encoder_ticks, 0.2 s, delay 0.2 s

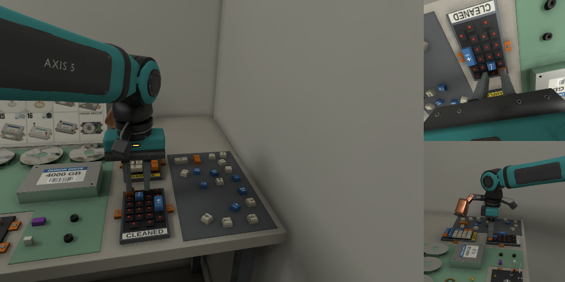R joints -21 -6 114 0 72 -29, 545 192 36, 0 1 -100, -77 64 1, 25. Camera 255 -191 379, 74 51 -45, 60 -80 7
1804,1981,3340,2053,2871,1716,25

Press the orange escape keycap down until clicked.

1802,1977,3331,2049,2882,1720,25
